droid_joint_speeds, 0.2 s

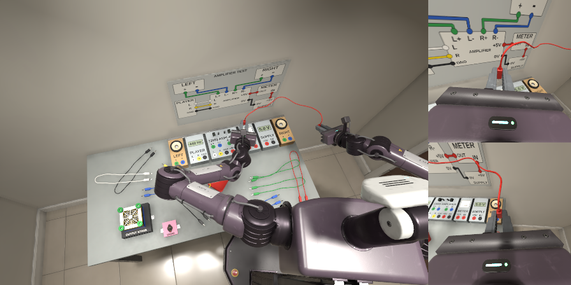R joints 66 61 -85 117 -24 -34 -87, 566 -125 1093, 72 34 -60, 43 -90 0, 11. L joints 62 67 -111 117 44 -40 -116, 565 228 1090, 97 -7 -25, -7 -100 0, 11. Torso joints 873. Base. Camera -40 333 2067, 45 3 -89, 7 -100 0

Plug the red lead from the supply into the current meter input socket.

[0.00, -0.02, 0.00, 0.00, -0.01, -0.02, 0.01, 1.00, 0.00, 0.02, 0.00, 0.00, -0.01, 0.02, 0.02, 1.00, 0.000, -0.024, -0.124, 0.21]
